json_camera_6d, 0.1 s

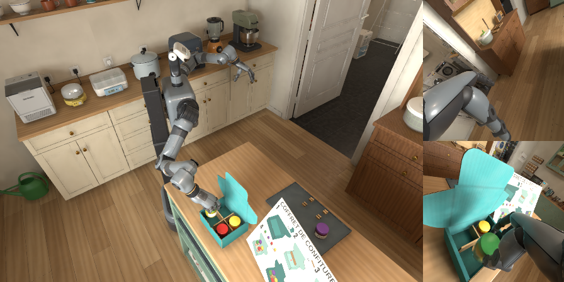R -5 304 1172, 10 66 74, 90 25 -35, 30, tips 16 14 123, 26 77 125, 6 45 64, -13 42 57. L 224 -423 1766, 4 74 67, -100 -1 7, 96, tips 17 13 121, 29 -106 124, 6 -107 125, -18 -107 121. Base. Camera 1162, -5 -75 -66
{"right": {"position": [-0.005, 0.304, 1.172], "rotation": [0.420, -0.706, 0.571, 0.902, 0.255, -0.348], "gripper": 0.030, "thumb": [0.016, 0.014, 0.123], "index": [0.026, 0.077, 0.125], "middle": [0.006, 0.045, 0.064], "ring": [-0.013, 0.042, 0.057]}, "left": {"position": [0.224, -0.423, 1.766], "rotation": [-0.064, 0.669, -0.741, -0.997, -0.013, 0.074], "gripper": 0.096, "thumb": [0.017, 0.013, 0.121], "index": [0.029, -0.106, 0.124], "middle": [0.006, -0.107, 0.125], "ring": [-0.018, -0.107, 0.121]}, "base": [0.000, 0.000, 0.000]}

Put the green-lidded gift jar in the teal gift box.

{"right": {"position": [-0.005, 0.308, 1.179], "rotation": [0.418, -0.705, 0.573, 0.903, 0.257, -0.343], "gripper": 0.015, "thumb": [0.021, 0.038, 0.118], "index": [0.024, 0.053, 0.119], "middle": [0.006, 0.045, 0.064], "ring": [-0.013, 0.041, 0.057]}, "left": {"position": [0.225, -0.423, 1.766], "rotation": [-0.063, 0.669, -0.740, -0.997, -0.013, 0.074], "gripper": 0.096, "thumb": [0.017, 0.013, 0.122], "index": [0.029, -0.106, 0.124], "middle": [0.006, -0.107, 0.124], "ring": [-0.018, -0.107, 0.121]}, "base": [0.000, 0.000, 0.000]}
